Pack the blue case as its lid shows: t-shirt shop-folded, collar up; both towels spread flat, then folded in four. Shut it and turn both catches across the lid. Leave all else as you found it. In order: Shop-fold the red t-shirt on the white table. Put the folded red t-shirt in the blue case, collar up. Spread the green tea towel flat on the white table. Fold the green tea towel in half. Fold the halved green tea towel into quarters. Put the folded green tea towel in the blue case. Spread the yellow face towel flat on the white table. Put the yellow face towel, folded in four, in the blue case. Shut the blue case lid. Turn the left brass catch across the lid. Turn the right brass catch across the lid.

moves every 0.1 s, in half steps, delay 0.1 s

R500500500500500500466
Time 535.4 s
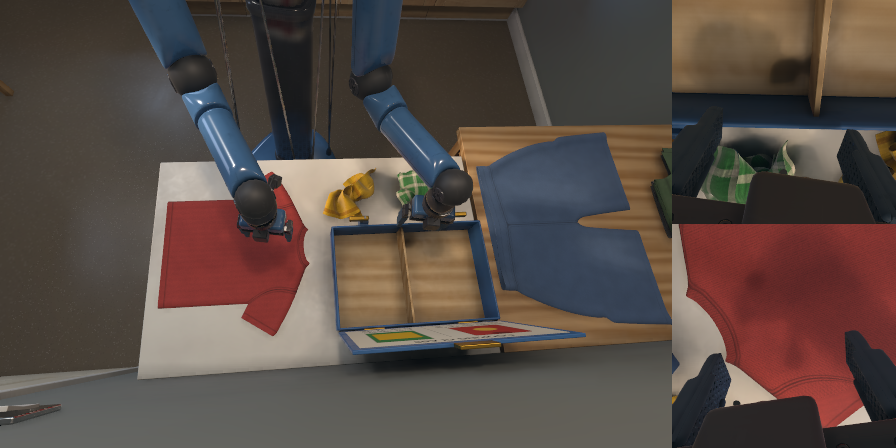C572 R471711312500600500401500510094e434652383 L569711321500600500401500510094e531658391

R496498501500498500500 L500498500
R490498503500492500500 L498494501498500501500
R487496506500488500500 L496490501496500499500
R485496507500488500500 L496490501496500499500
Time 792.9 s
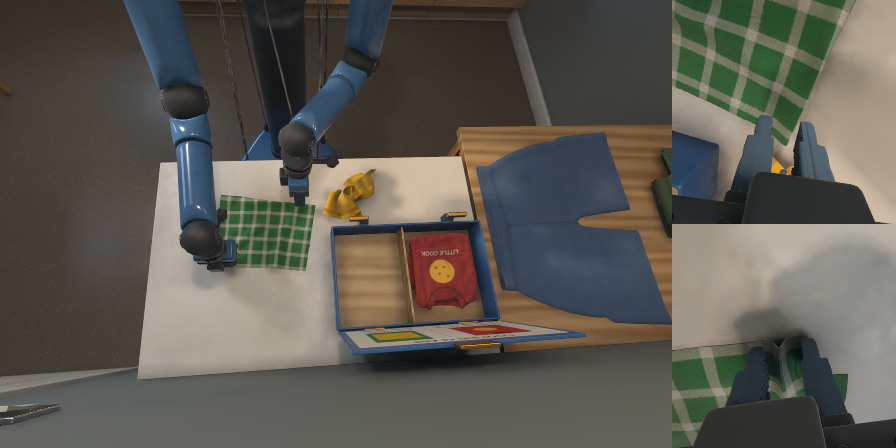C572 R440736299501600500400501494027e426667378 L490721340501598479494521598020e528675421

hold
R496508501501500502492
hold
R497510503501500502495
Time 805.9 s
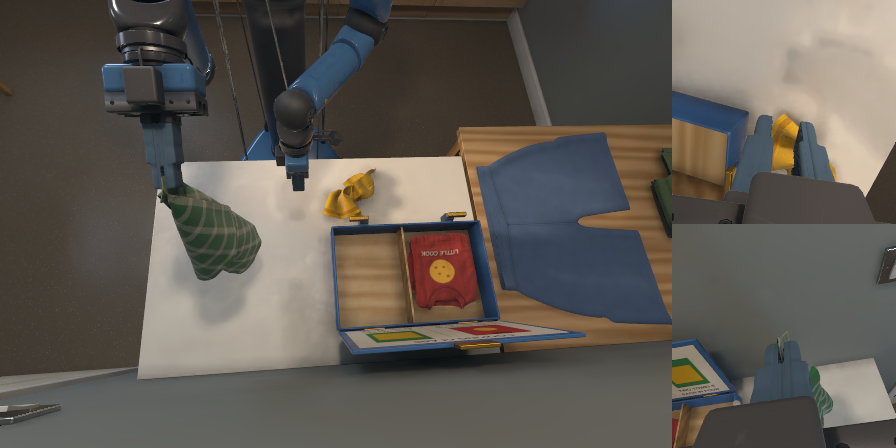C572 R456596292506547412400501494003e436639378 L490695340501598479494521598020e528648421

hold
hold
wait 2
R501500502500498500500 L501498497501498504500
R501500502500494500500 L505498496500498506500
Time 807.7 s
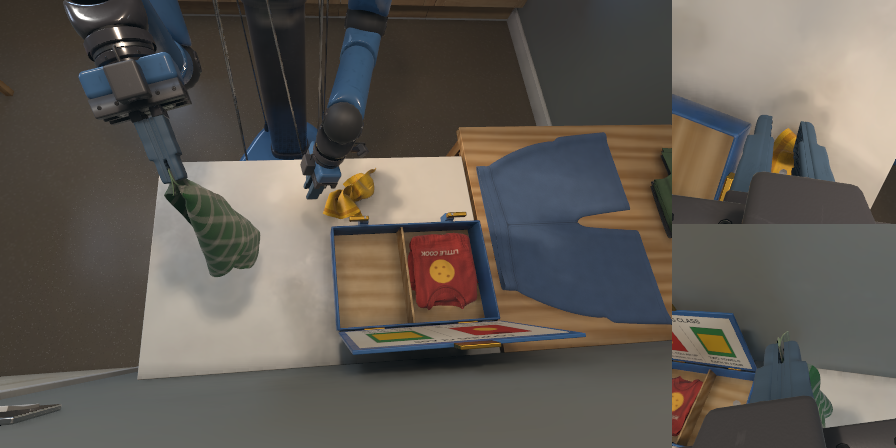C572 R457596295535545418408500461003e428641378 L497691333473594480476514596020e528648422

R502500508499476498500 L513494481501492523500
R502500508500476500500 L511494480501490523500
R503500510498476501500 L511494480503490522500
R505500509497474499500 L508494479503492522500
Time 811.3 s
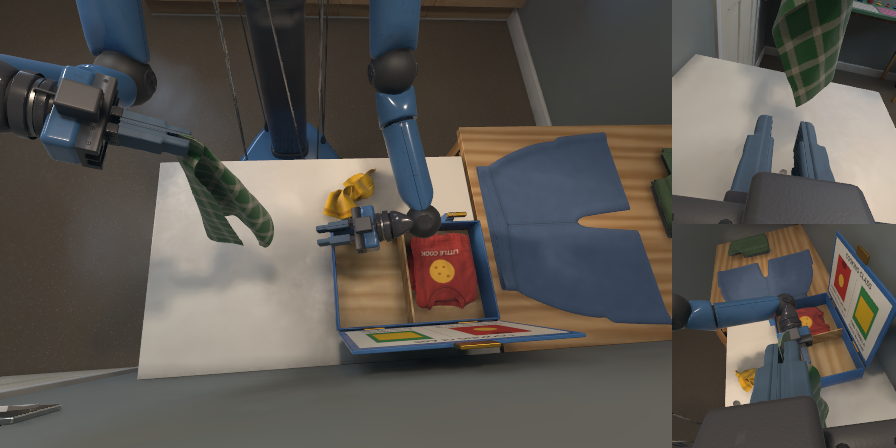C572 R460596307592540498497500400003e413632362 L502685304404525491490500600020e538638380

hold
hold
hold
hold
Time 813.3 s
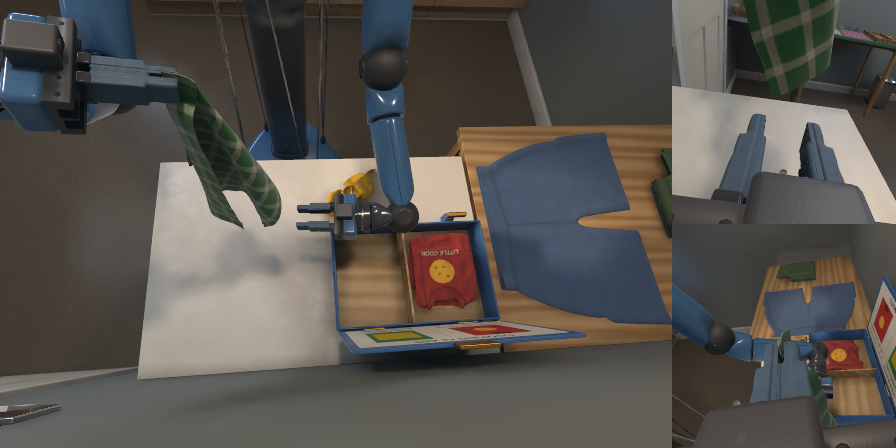C572 R463575313594528519519500402003e413622350 L490683314401512502502500600030e534641384

R503492503499498498500 L495498506
R501498502
R500500500500498500500
hold
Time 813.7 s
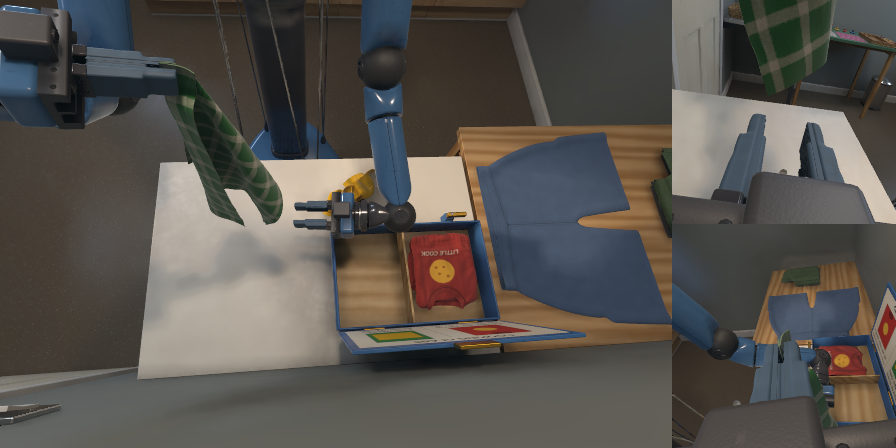C572 R463573313594527520521500402003e413622349 L488682315401511503503499600030e534641385

hold
hold
hold
R499498503
hold
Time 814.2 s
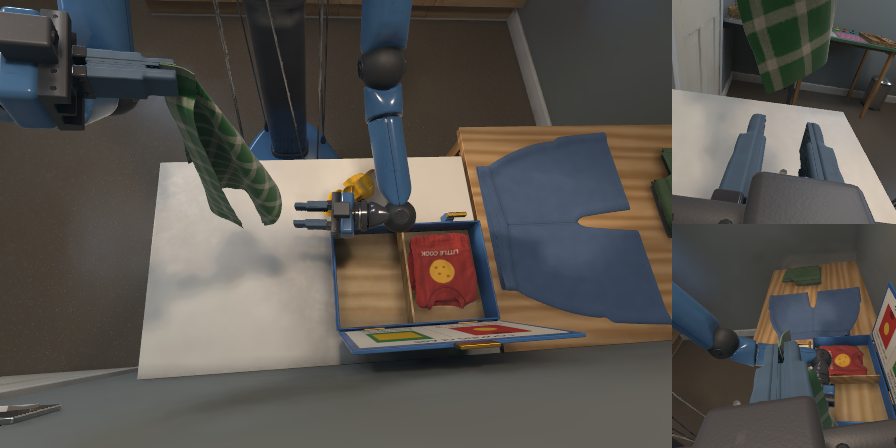C572 R463574313594527521522500402003e413621349 L488682315401511503503499600030e534641384

hold
L500492494499502503492
L500484485
L497476478501504504500
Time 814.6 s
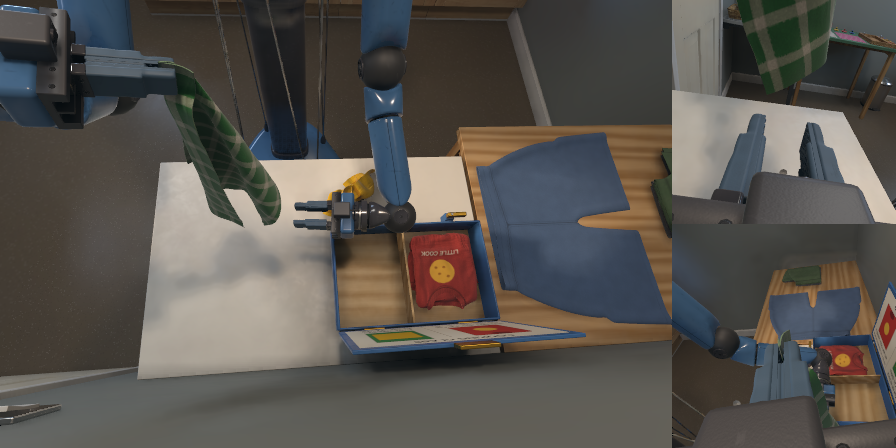C572 R463573313594527521522500402003e413621349 L488682315401510503503500600030e534641384

L496472474501506504500
R500500500 L497466470499506504500
L496464468499506504500
L496462466501508504500
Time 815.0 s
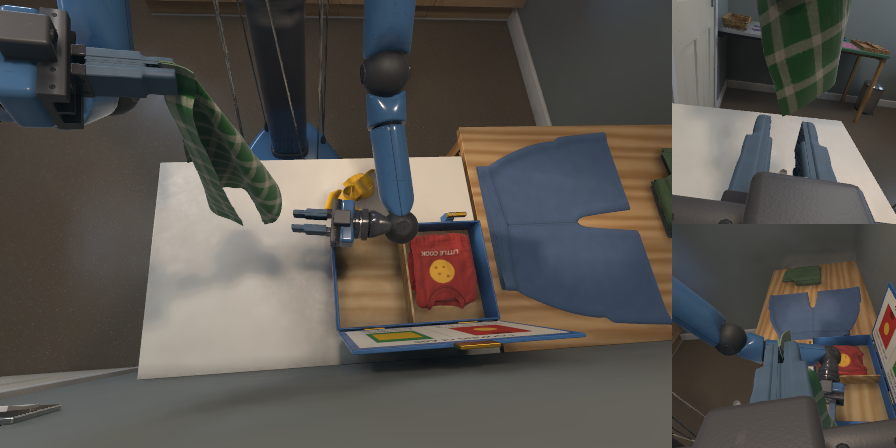C572 R463573313594527521522500402003e413621349 L488676309401507507507500600022e534637376

L498462467502508506500
L499464469500506506497
L497468471499506504500
L497474478
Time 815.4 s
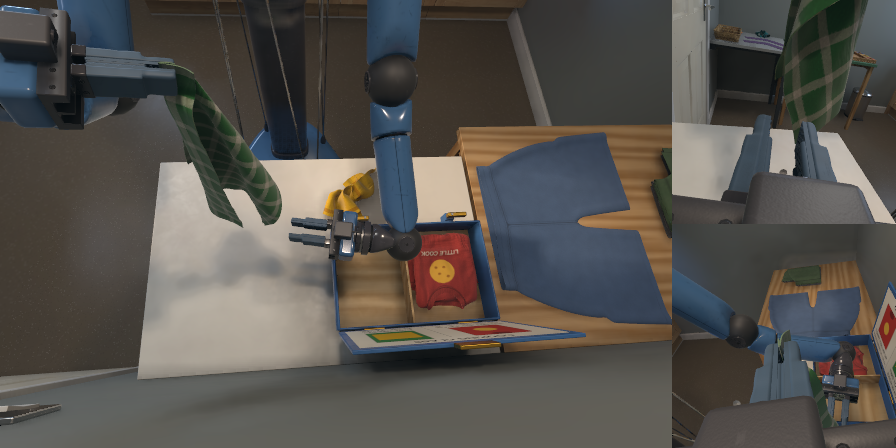C572 R463573313594527521522500402003e413621349 L487668302401503512512500599022e535630365

L497482484501502502500
L500490492501502502500
hold
hold
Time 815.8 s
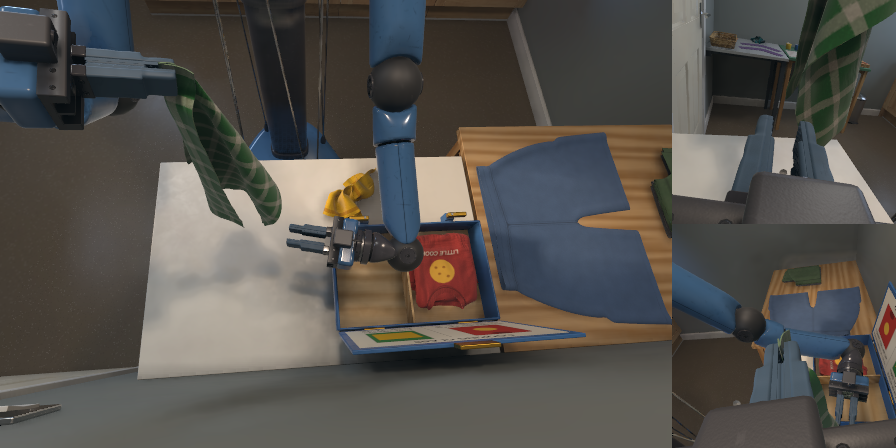C572 R463573313594527521522500402003e413621349 L487664298401502515515500599019e535625359

hold
hold
L492500500
L484500501500502500500
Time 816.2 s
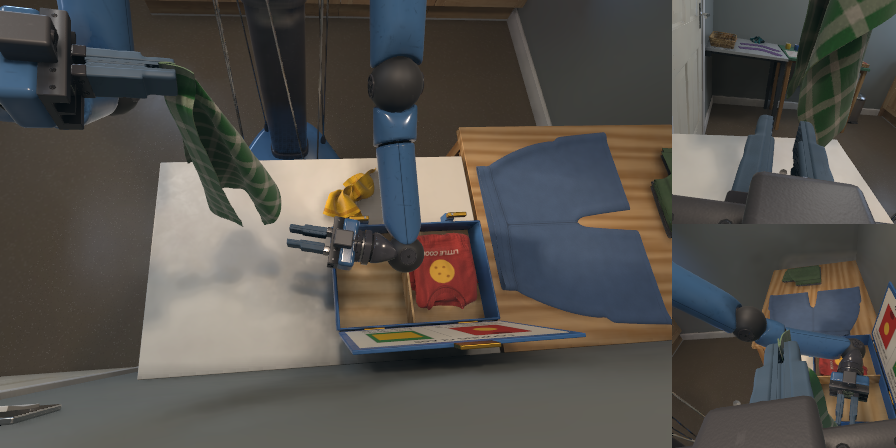C572 R463573313594527521522500402003e413621349 L487664298401502515515500599019e535625359

L477498501500504500500
L473498500500504500500
L470498499500504500500
L466498500500504500500
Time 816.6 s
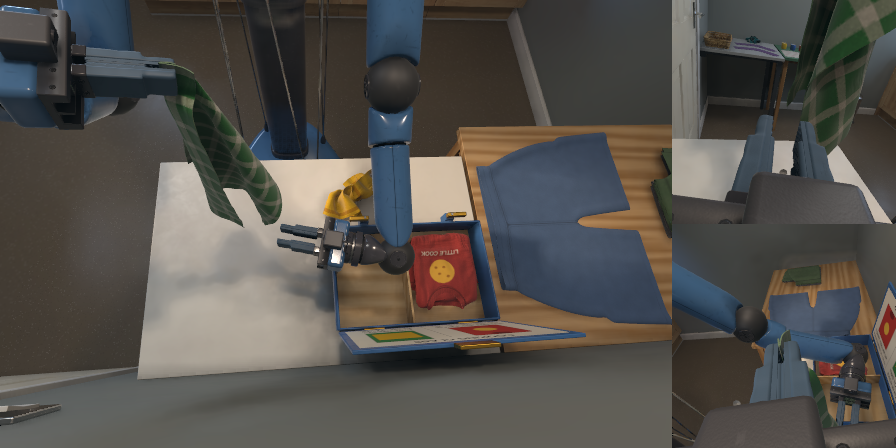C572 R463573313594527521522500402003e413621349 L481664298402501517517500598019e533624357

L463498501500506500500
L460498500500506500500
L460498500499504498500
L459498504499504498500
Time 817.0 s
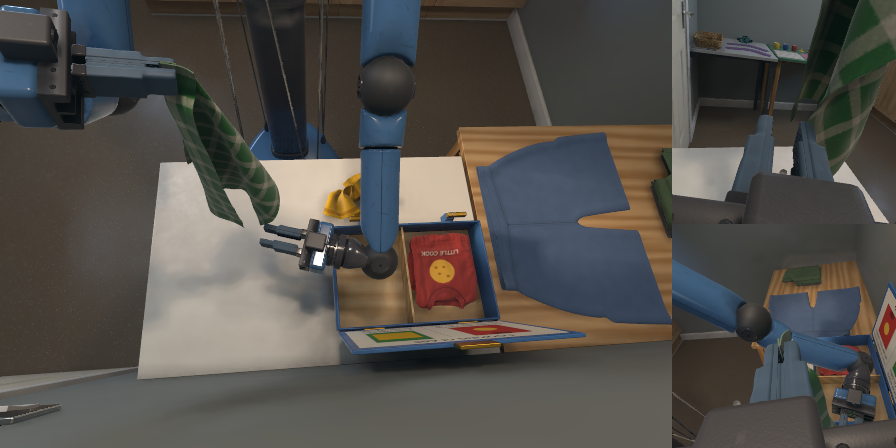C572 R463573313594527521522500402003e413621349 L473663298402501521521500598019e529619352

L461498508500504500500
L461498510500504500500
L464498513500504500500
L467498516
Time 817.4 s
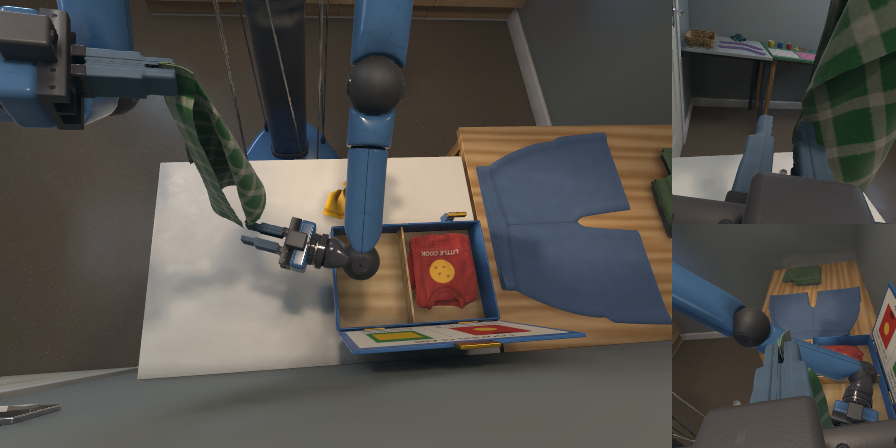C572 R463573313594527521522500402003e413621349 L464663299403502525525500597019e525619352

L471498515500502500500
L475498514
L480498510500502500500
L485500511
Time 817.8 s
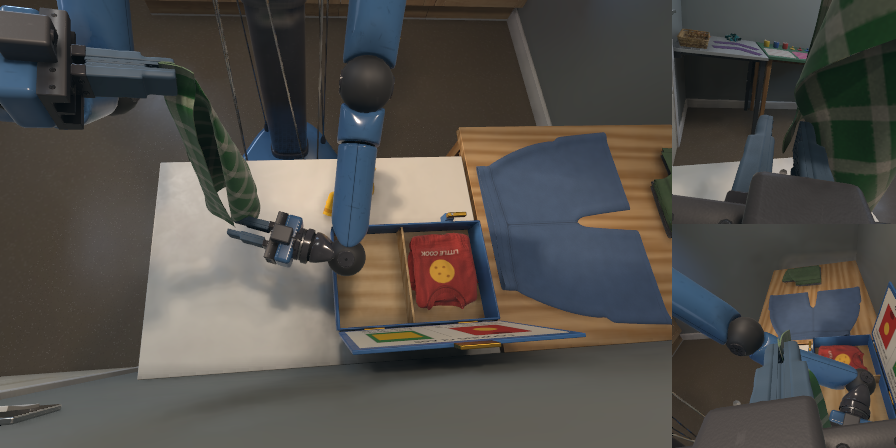C572 R463573313594527521522500402003e413621349 L458663303403502526526500597019e522623357

hold
L497500503
hold
hold
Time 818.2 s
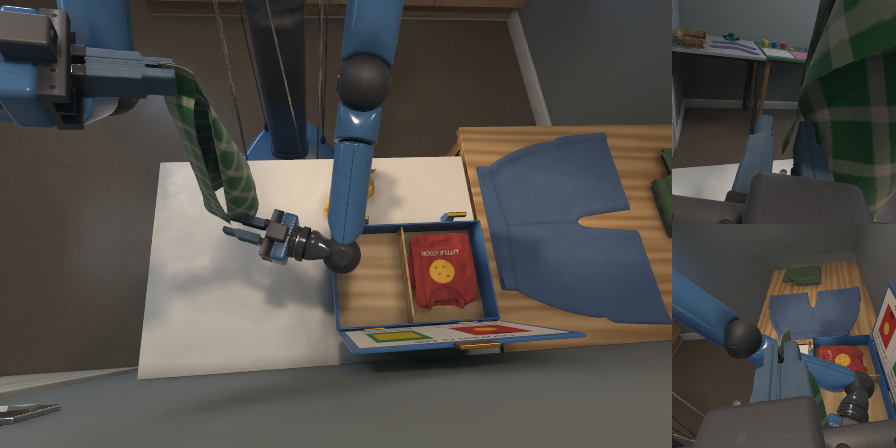C572 R463573313594527521522500402003e413621349 L456663304404502527527499596019e521625359

hold
hold
hold
hold
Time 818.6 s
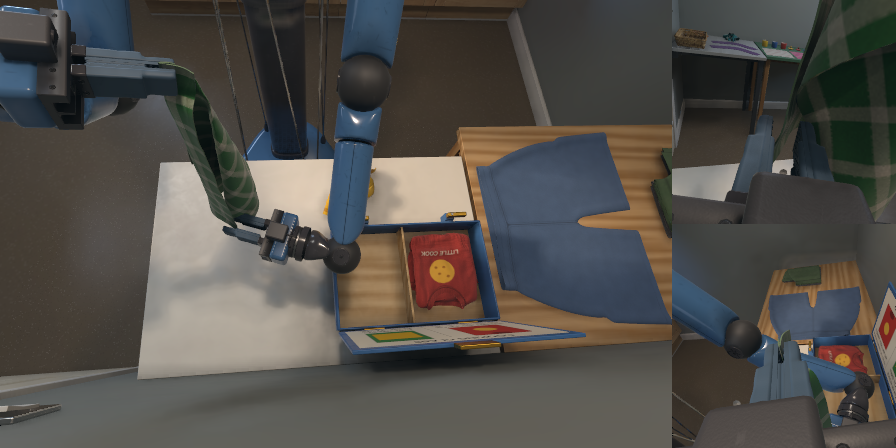C572 R463573313594527521522500402003e413621349 L456663304404502527527499596019e521625359

hold
hold
hold
hold
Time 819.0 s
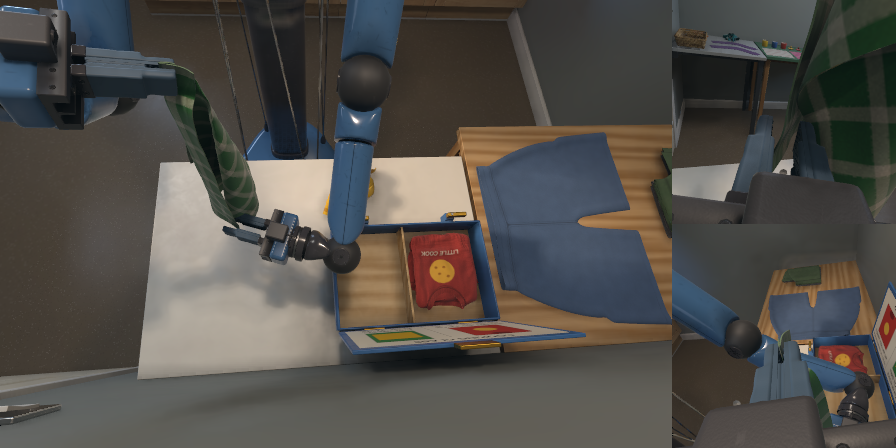C572 R463573313594527521522500402003e413621349 L456663304404502527527499596019e521625359

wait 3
L496500499500500500492
L491500499
L489498499
L492498500
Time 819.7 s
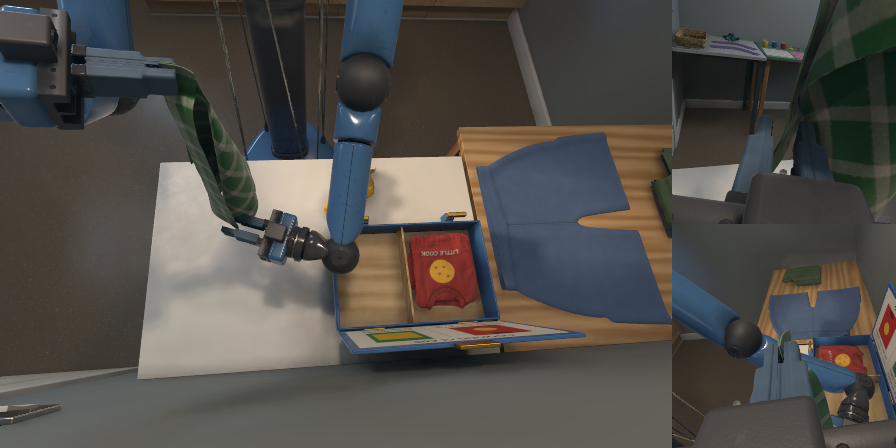C572 R463573313594527521522500402003e413621349 L456663303404502527527499596019e520624358

L496500501500500500496
L498500501
L500498500498500501497
hold
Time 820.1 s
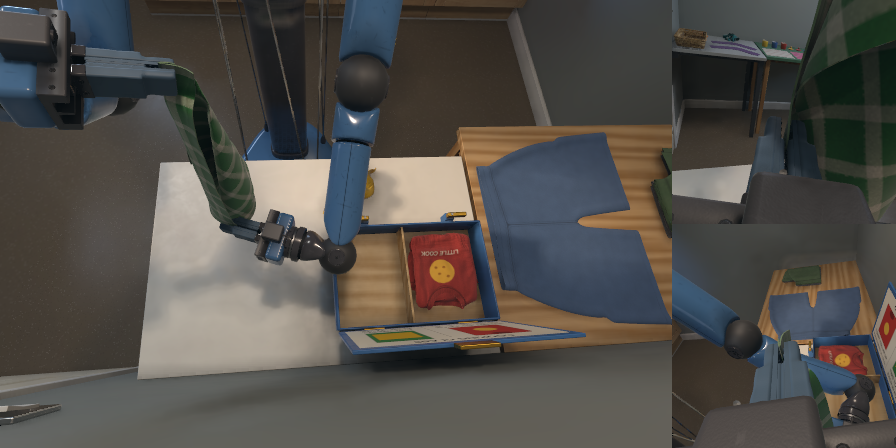C572 R463573313594527521522500402003e413621349 L454663303404502527527499596007e520624358

hold
hold
hold
hold
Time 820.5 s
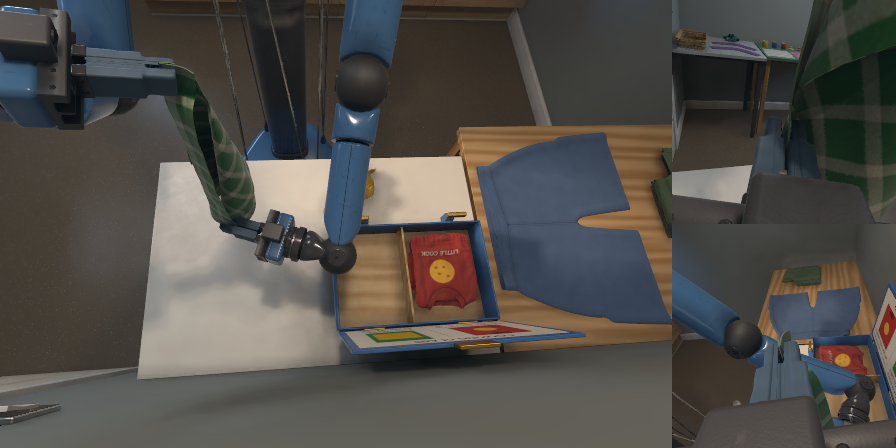C572 R463573313594527521522500402003e413621349 L454663303404502527527500596006e520624358

hold
R492502500500502500500 L508498500499498498500
R482506497500504500500 L518494498496496495500
R476508497500504500500 L525492499493494492500
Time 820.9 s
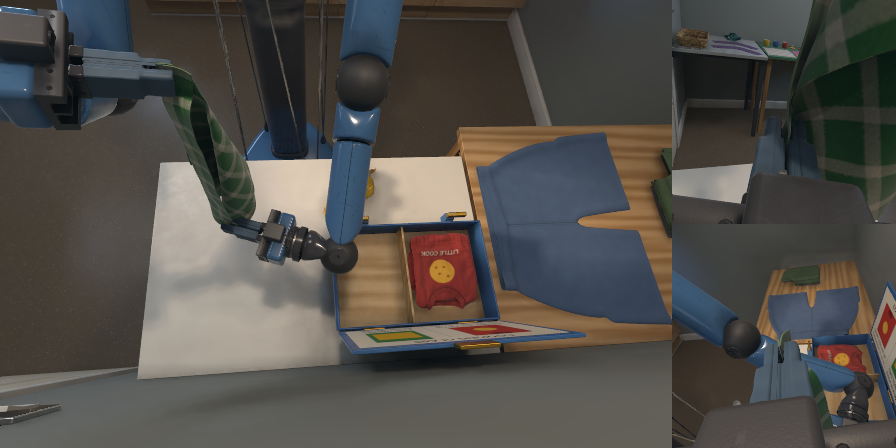C572 R462574313594527520520500402003e412621349 L456662303403503526526500597006e520625359

R474510498500504500500 L527490498493492492500
R472512496500504500500 L529488497493492492500
R469512495500504500500 L533488498493492490500
R467516494500506500500 L535486498492490488500
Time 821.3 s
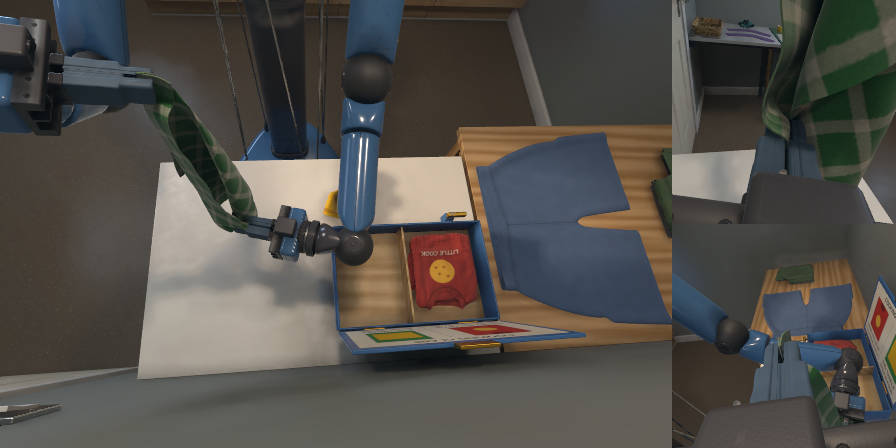C572 R456576312595527517517500402003e409623351 L462660302403511520520504598006e523632367

R464518492500508500500 L536484495490490488500
R462520493500508500500 L538482494490490487500
R462522493500508500500 L539480496489488485500
R462526493500508500500 L541478496487488485500
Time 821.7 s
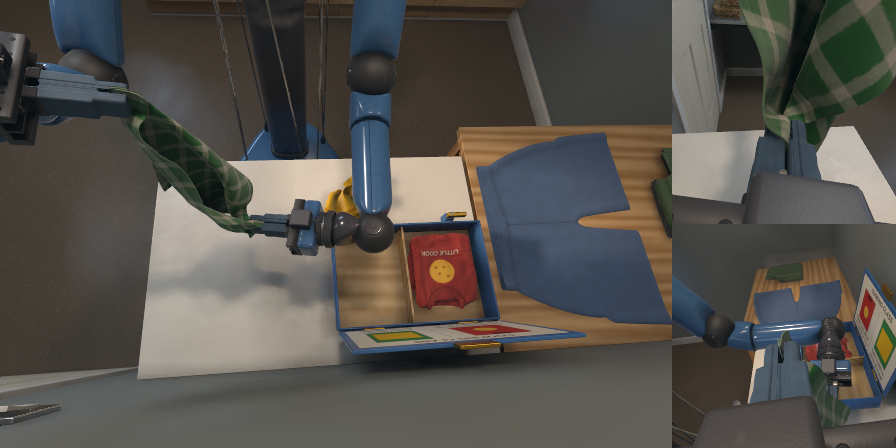C572 R448581310596527511512500401003e405625354 L470657301403523510513510599006e527636374

R462528493500508500500 L538476494487488485500
R464530492500510500500 L536474495486486483500
R466532492500510500500 L534472494486486483500
R466536492500510500500 L527468494486486481500
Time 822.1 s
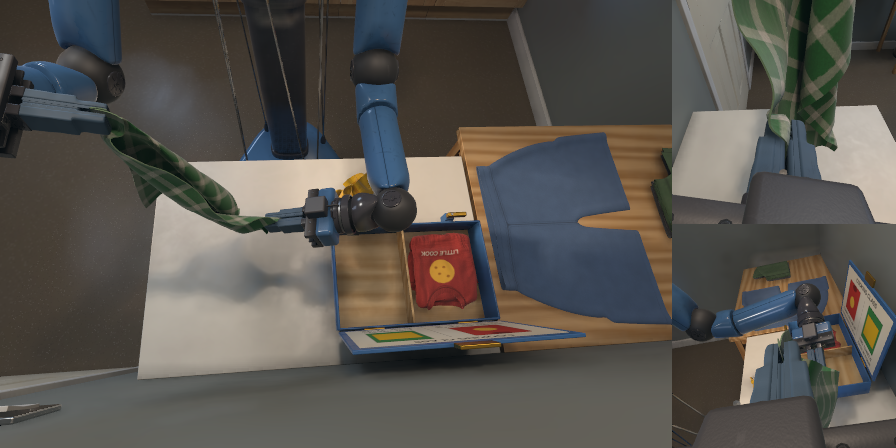C572 R439587308596526504505500400003e401628359 L479651300406535497504519598006e529639380

R469538493500510500500 L521466493486484481500
R471540494500512500500 L515466495485484479500
R472542496501512502500 L509462495485484479500
R474548496501512502500 L505456494483482478500
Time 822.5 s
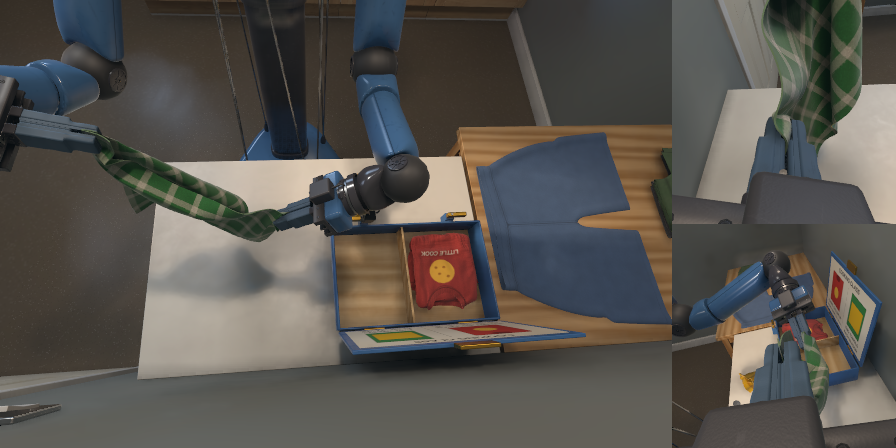C572 R433596307596526497496500400003e400631365 L483644299414548482497530595006e529641384

R476552497501512502500 L505454494483482478500
R478558496500514500500 L505450494483482478500
R479562494500514500500 L502446493483482478500
R481564493500514500500 L505444494482482476500
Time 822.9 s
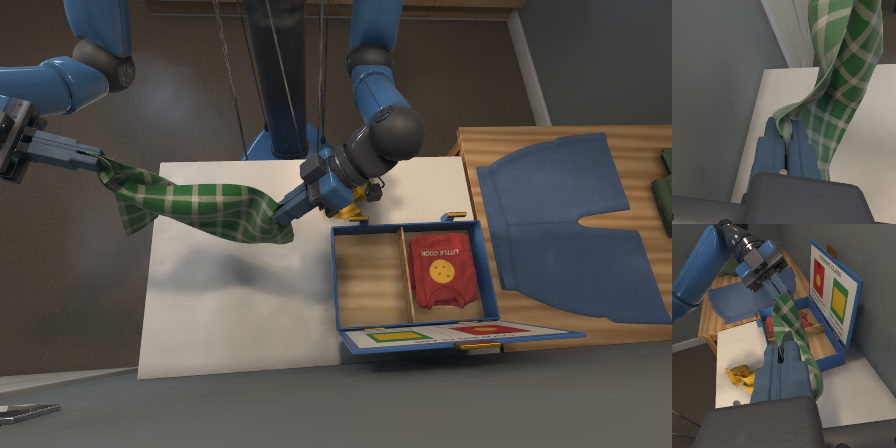C572 R427608306596527487487500401003e400636372 L484633297427558464490543590006e527642386

R484564495501516502500 L505442494482480476500
R486564496501516502500 L505442494483480478500
R487564498500514500500 L505442494483482478500
R491562497500514500500 L505444494482482476500
